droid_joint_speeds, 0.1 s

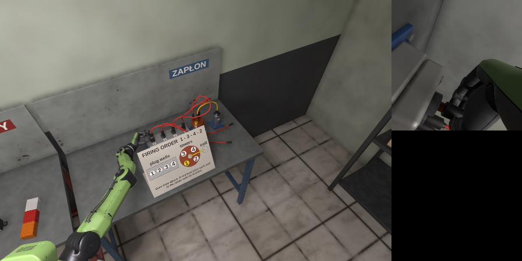R joints -32 80 48 -62 38, 112 -910 129, -81 -59 -7, 58 -81 7, 15, tips 9 30 124, 21 59 125, 4 60 125, -10 43 56. Torso joints 640. Base. Camera -439 25 1348, 17 -64 -75, -97 -25 -1

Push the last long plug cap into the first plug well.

[0.12, -0.04, -0.02, -0.03, -0.04, 1.00, 0.000, 0.000, 0.000, 0.000, 0.000, 0.000, 0.000, 0.000, 0.000, 0.000, 0.000, 0.000, 0.000, 0.000, 0.000, 0.00]
